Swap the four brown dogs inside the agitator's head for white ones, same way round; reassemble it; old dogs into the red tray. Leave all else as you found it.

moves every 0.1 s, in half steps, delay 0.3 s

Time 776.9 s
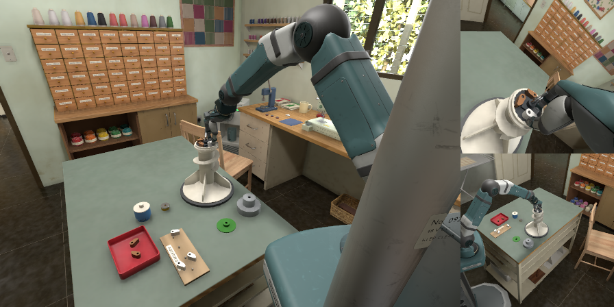C528 R483593464500600499448501586002t516535624i516560626m506544568e541498376

Rm500500501
R502494501m500500502
R502484501t500499500
R502472501m500500502
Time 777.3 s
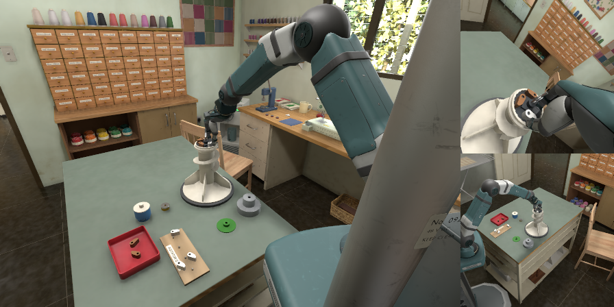C528 R483593464500600499448500586006t516532624i516562626m506544568e541498376

R502462501t499499500m500500502
R502456501m500500502
R500456500m500500502
R500456500m500500502
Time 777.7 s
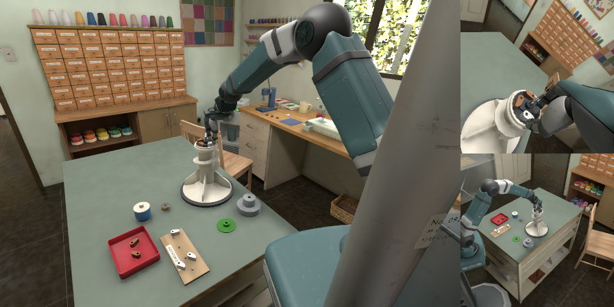C528 R483589464500600500448500586007t516532624i516563626m506544570e542496374

R500456500m500500502
R496462498500498500500
R486472496501496498500
R470488493502490496500
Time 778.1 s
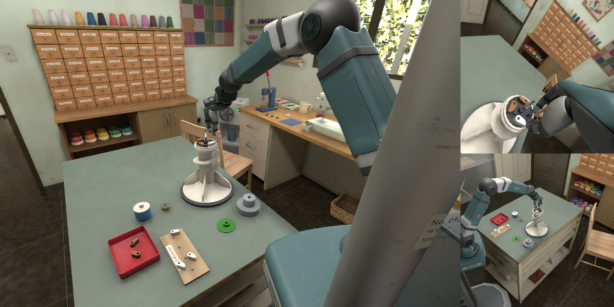C528 R483580465500600500448500586007t515531624i516563626m506544573e544494372

R452504489503484495500
R450512488503484495500
R460510490502488496500
R479506492501492498500
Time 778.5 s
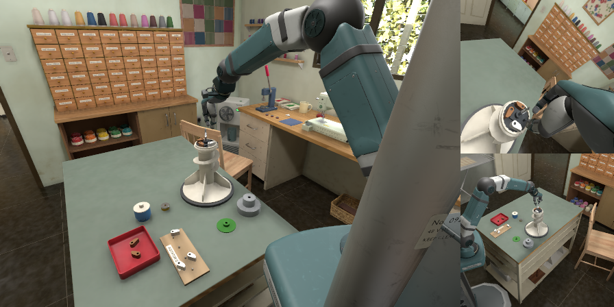C528 R479575464502600500444501583007t515531624i516563626m506544574e542494371

R491502496
hold
hold
hold
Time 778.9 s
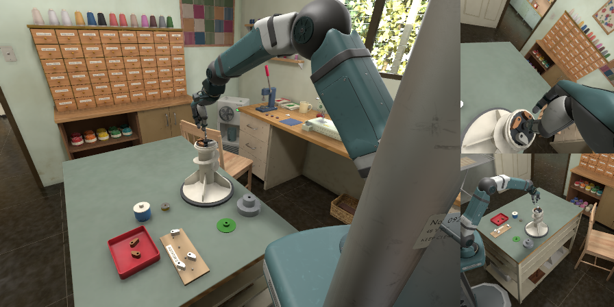C528 R473577462504600502438501578007t515531624i516563626m506544574e539496372

hold
hold
R500500500
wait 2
R500512500t500490501i499509500
R501528498
R502548501t500492500
R502558501
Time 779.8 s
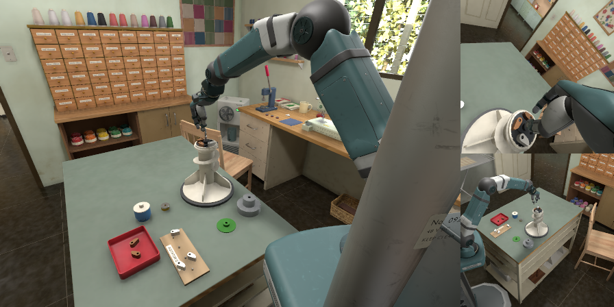C528 R472577462504600502438501578008t515531624i516563626m506544574e539496372

R502554501
R500540500
R500526500
R501520498
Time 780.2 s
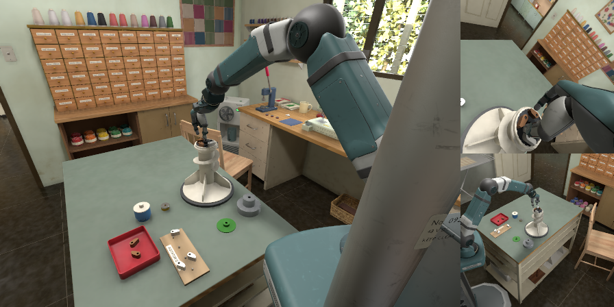C528 R473587462504600502438501578021t515522624i515572626m506544574e538499375

R501512498
R500504500
hold
hold
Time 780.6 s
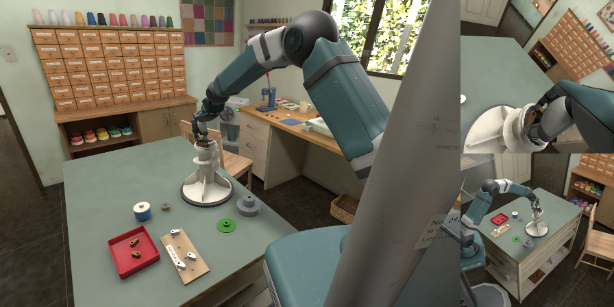C528 R473593462504600502438501578021t515522624i515572626m506544574e537500376

hold
Rt500505500i500494500
hold
Rt500505500i500493500
Rt500501500i500497499
Rt501503500i501496499m500499499
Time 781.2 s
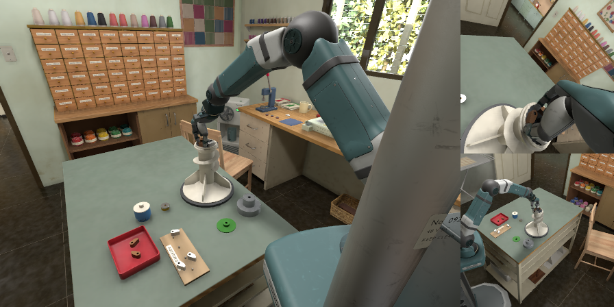C528 R472593462504600502438501578017t515525624i515568626m506544574e537500376

Rm500500498
Rt500503499m500500497
R502504501m500500497
hold
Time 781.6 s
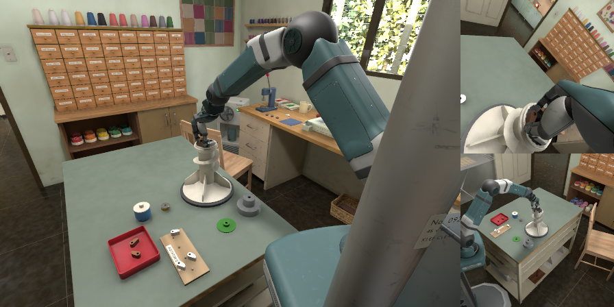C528 R472593462504600502438501578016t515525625i515567626m506544573e537500376

R500504500
R500496500
R500486500
R500476500
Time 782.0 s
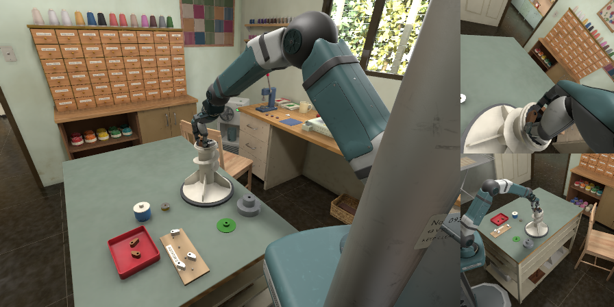C528 R472593462504600502438501578016t515525624i515567626m507544570e537501376

R501470498
R501460498
R500442500
R500434500
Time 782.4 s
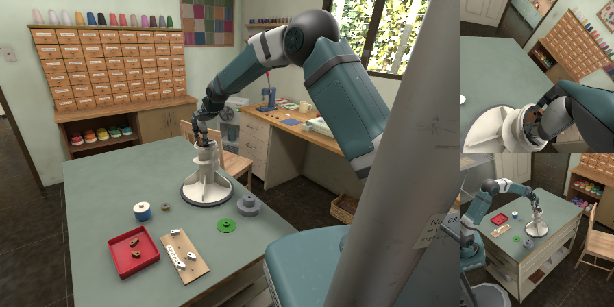C528 R472589462504600502438501578016t515525624i515567626m507544570e537499375

R500444500
R500466500
hold
hold
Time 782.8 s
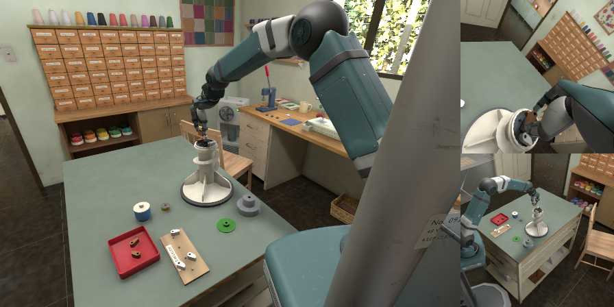C528 R472578462504600502438501578016t515525624i515567626m507544570e539496372

R500500500
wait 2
R498506490500498500500
R492514479500496500500
R482526458500492500500
R473540439500490500500
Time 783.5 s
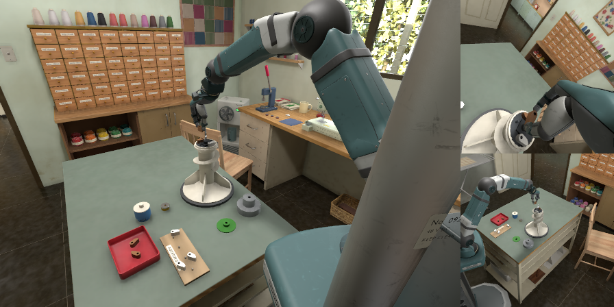C528 R472576462504600502438501578016t515525624i515567626m507544570e540496371

R464554417500486500500
R457564403500484500500
R453568394500480500500
R451570393500480500500
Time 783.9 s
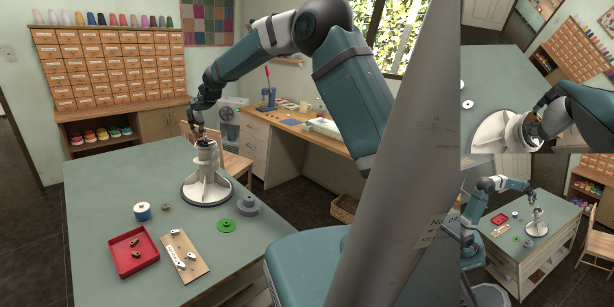C528 R468582452504600502433501574016t515525624i515567626m507544570e538494368

R452572391500480500500
R450572390500480500500
R450570390500478500500
R450570390500478500500
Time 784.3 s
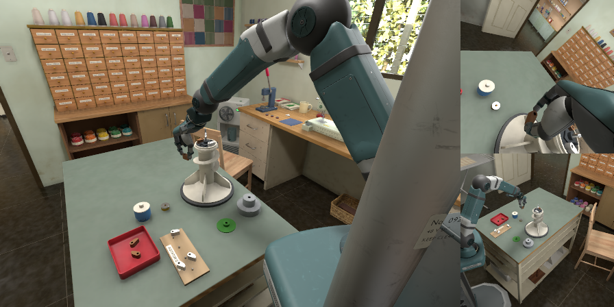C528 R459597431504600503424501565016t515525624i515567626m507544570e533494363

R451570389500478500500
R449570388500478500500t501503500i500497499
R451572388500478500500
R453574394500478500500
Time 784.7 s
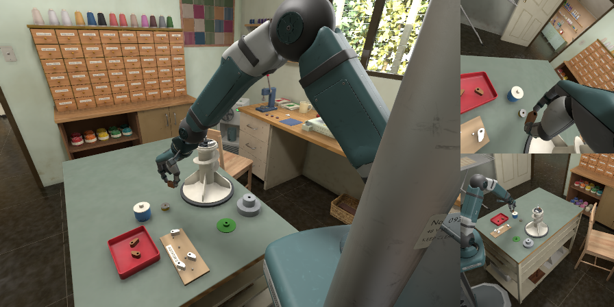C528 R449611410503600504415501552016t515525624i515567626m507544570e525497359

R462582411500482500500
R472590434499488502500
R485584462499494502500
R491570481
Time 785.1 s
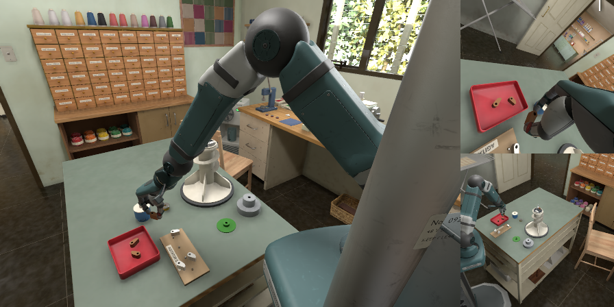C528 R440626388503600504407501538016t516525625i515567625m507544570e513505355

R497554492500498500500
R500544496
R500534500500500500500
R500526500
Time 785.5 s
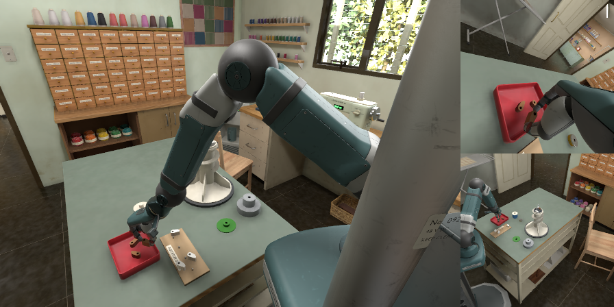C528 R437642381502600504406501534016t516525625i515567625m507544570e505515356

R500516500
hold
hold
R502498501
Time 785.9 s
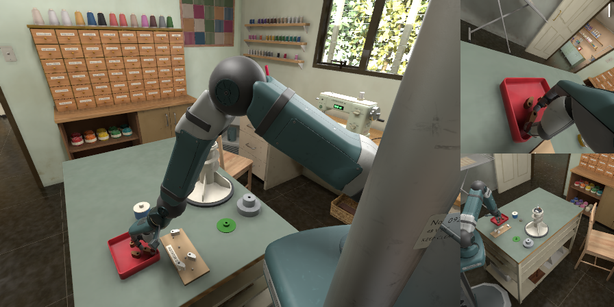C528 R437649381502600504406501533016t516525625i515567625m507544570e503519357

Rt500502500i500498500
Rt500501500i500499500
Rt500499500i500501500
Rt500497500i500503500
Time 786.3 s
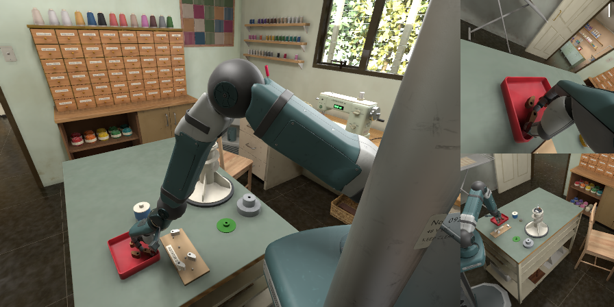C528 R437649381502600504406501533016t516525625i515567625m507544570e503519357

Rt500495500i500505500
Ri500505500m500500502
hold
Rm500500503
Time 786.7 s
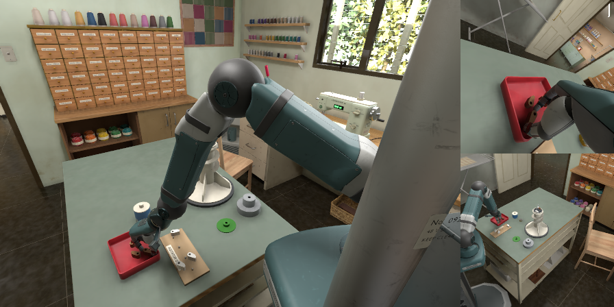C528 R437649381502600504406501533020t515522625i515570626m507544570e503519357

Ri500501500
Rm500500502
R500498500
R500488500
R500474500
R500462500
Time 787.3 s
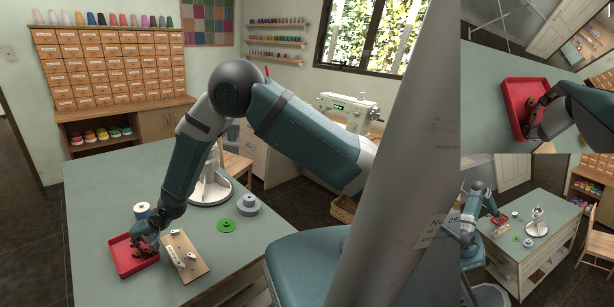C528 R437649381502600504406501533024t515519625i515574626m507543574e503519357

R502454501499502502500
R506456507496510505500
R511462519491520509500
R525480536485536517500
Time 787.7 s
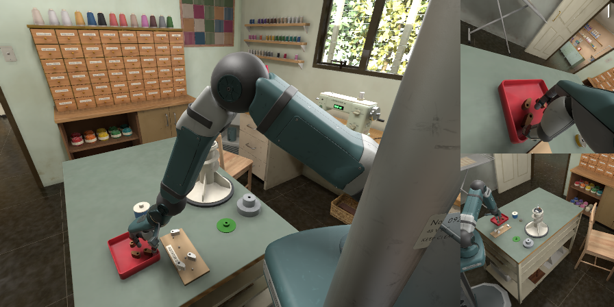C528 R437644381502600504406501533025t515519625i515574626m507543574e506514355

R535496552478552527500
R544508562472564536500
R546512566469568543500
R550512568467568546500
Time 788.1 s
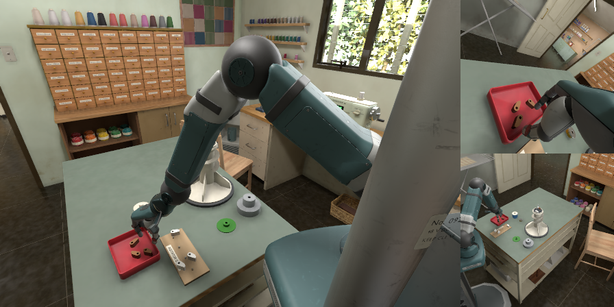C528 R440638386493600497414496551025t515519625i515574626m507543574e510510358

R549512565467566546500
R545512559472556542500
R537512548477544535500
R526510534484530524500
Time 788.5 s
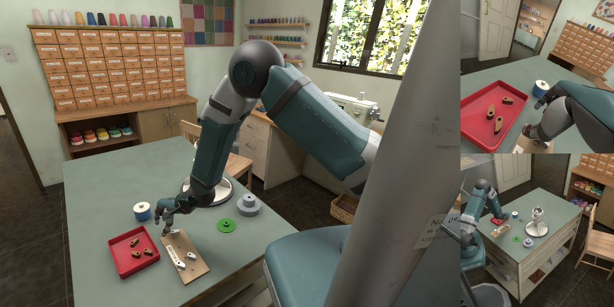C528 R448639398459590486450490586025t515519625i515574626m507544574e512514367

R517508521491518514500
R508504511497508507500
hold
hold
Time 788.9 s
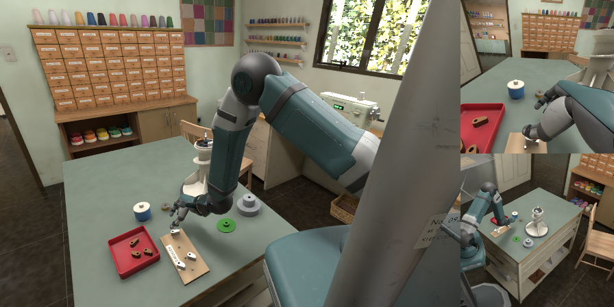C528 R453641407437577488477496597025t515519625i515574626m507544574e513518373

hold
hold
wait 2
R503504488500498500500t500506500i500494500
R507510477500496500500
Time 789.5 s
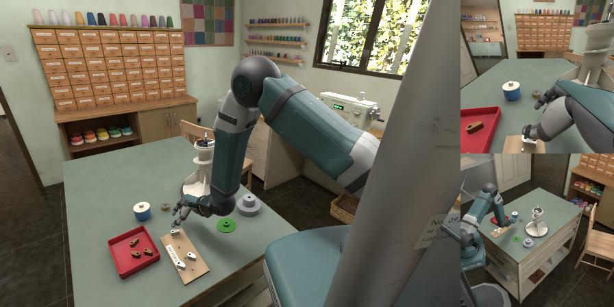C528 R454641408435576489480497598025t515519625i515574626m507544574e513519373

R510512469500496500500t500506500i500494500
R508512473500496500500
R506512483t500507498i501493498m500500499
R502514492t500503500i500497500m499500500
R499518497t500509498i501491498m500500499
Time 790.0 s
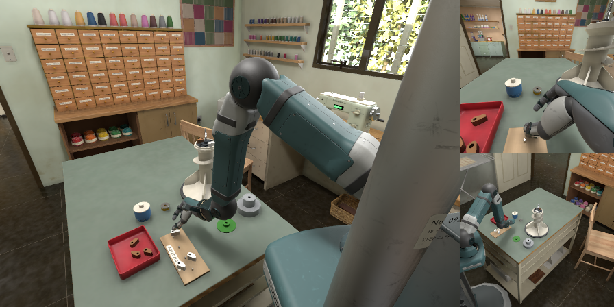C528 R455643403436576488478496597016t516525625i515568626m507543574e511520372

R501520498t501516495i502484495m500500497
R500518500t499498500i499502500m500500501
R500514500
R500510500t499490503i498513504
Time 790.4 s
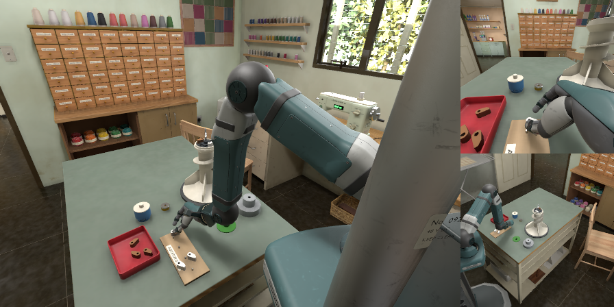C528 R456646402436576487477497597005t516532624i516561624m506543573e510523373

Ri498511503
Ri499504501
Ri499500500
Ri500498500
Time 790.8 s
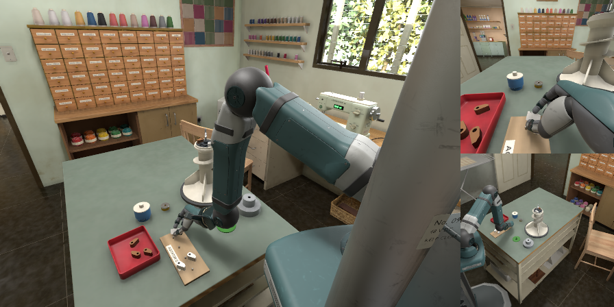C528 R456649402436576487477497597010t515529624i515565625m506543574e509525374

hold
R502500501
hold
Rt500505500i501493500
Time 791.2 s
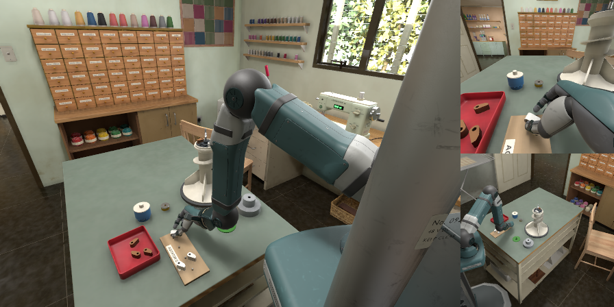C528 R456649402436576487477497597011t515529624i515566626m506543574e509525373

hold
Rt500505500i501493500
Rt500505500i500495500
Rt500503499i500496498m500500499
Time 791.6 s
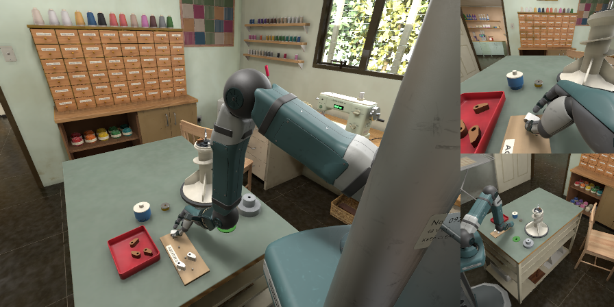C528 R456649402436576487477497597007t515531625i515562626m506543574e509525374

Rm500500498
Rm500500497
Rm500500497
R498500499502498496500
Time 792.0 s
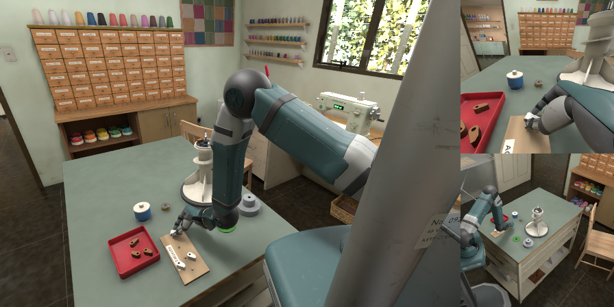C528 R456649402436576487477497597004t515532625i516559626m506544574e509525374

R496500500507486481500
R493498501512474466500
R493496501515466458500
R494496499517464459500
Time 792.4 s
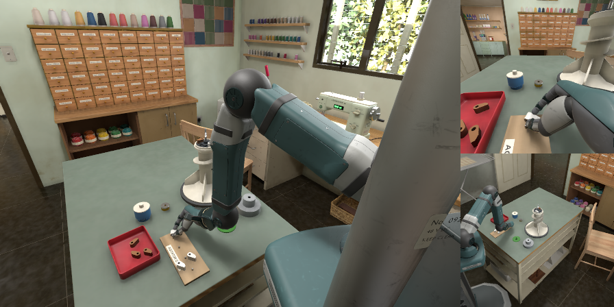C528 R456649402438577487475496597005t515532624i516559625m506544571e509524373

R494498499518462462500
R492498498521460465500
R493500497521458470500
R495498497522458473500
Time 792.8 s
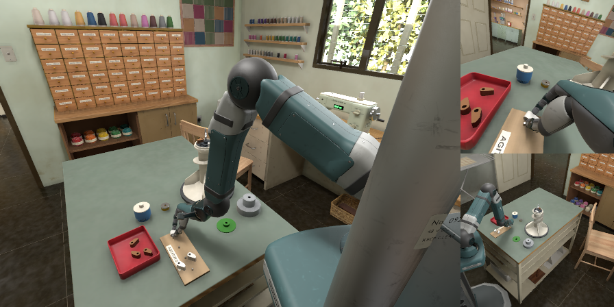C528 R455649402465592485452496588005t516532624i516559625m506544571e511518370

R495500497524458476500
R495500496525456479500
R496502494526456481500
R498502495528458482500
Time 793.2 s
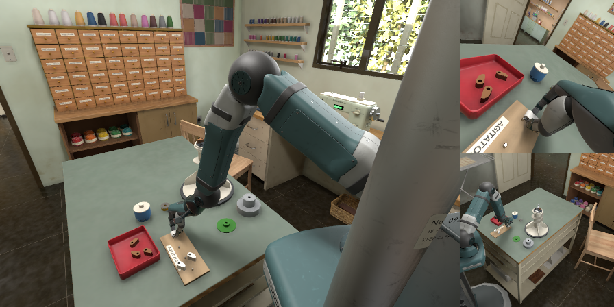C528 R455649402489599493428497569005t515532624i516559625m506544571e511516369

R499502493529458485500
R500502491531456486500
R500502491534456489500
R502504492535458492500
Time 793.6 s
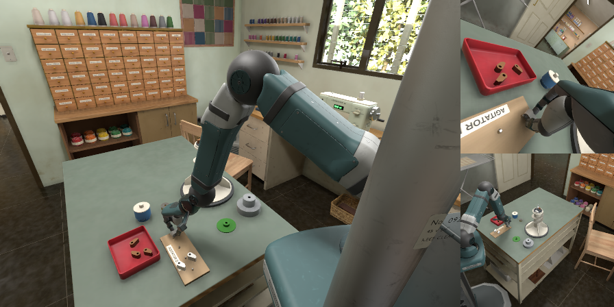C528 R455649402501599511410496544005t516532624i516560625m506544571e510516367

R503504493538460494500
R503504493539460496500
R503506493544462501500
R503508493547464502500
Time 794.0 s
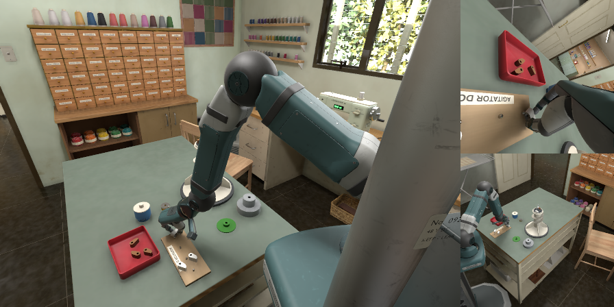C528 R455649401501594535401496514005t516532624i516560625m506544571e509517366

R505508494552466507500
R505508494551470509500
R504506495534482507500
R502502496514492502500
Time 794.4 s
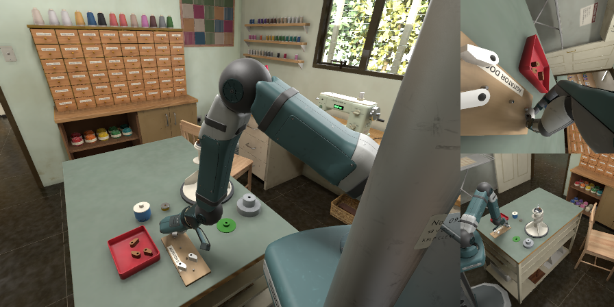C528 R455650401488578562401496485005t515532624i516560625m506544571e505522366

R500500500504498502500
hold
hold
Rt500502500i501497500
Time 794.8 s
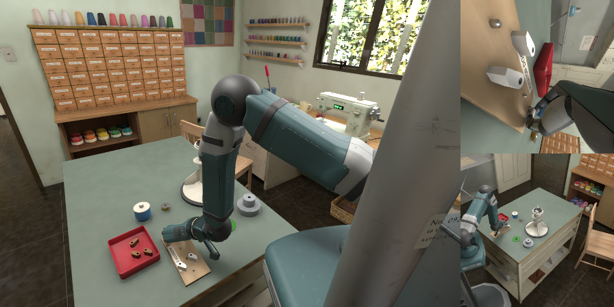C528 R455650400478563574404497473005t515532624i516560625m506544571e503527366

R500500500t500501500i500499500
Rt500499500i500501500
Rt500497500i499503500
Rt500497500i499504500
